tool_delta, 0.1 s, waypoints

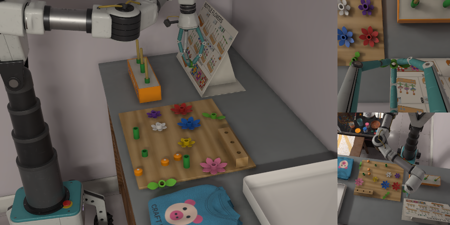R 46 748 1620, 1 100 0, 30 0 95, 16, tips 0 -14 199, 12 8 199, -13 8 199. Base. Camera 1709, -3 52 86, 100 5 0

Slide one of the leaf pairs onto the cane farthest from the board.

R601553461500501500486t500509497i487491495m513492495 B500499500
